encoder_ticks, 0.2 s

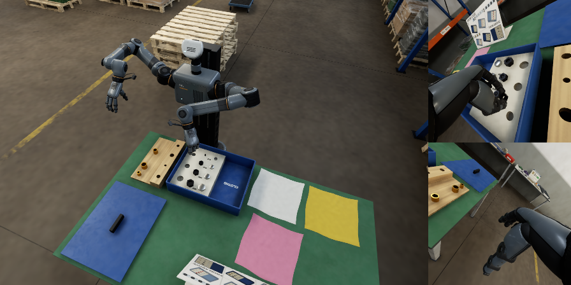R joints 80 129 -63 123 -71 63 -162, 429 -331 1059, 0 0 -100, 100 0 0, 96, tips 17 -13 122, 29 106 123, 6 107 125, -18 107 121. L joints 113 75 -102 133 78 -91 126, 516 181 967, 1 0 -100, -67 -74 0, 4, tips 16 -31 123, 25 -60 125, 6 -45 64, -14 -42 57. Torso joints 533. Base. Camera 1229 587 1985, -61 -23 -76, -38 92 3
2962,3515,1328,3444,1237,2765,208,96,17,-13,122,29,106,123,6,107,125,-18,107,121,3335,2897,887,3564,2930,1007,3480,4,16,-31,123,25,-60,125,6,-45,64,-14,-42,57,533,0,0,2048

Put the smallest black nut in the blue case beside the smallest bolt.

2962,3515,1328,3445,1237,2765,208,96,17,-13,122,29,106,124,6,107,125,-18,107,121,3339,2933,887,3591,2967,956,3542,0,19,-40,121,24,-51,122,6,-45,64,-13,-42,57,533,0,0,2048
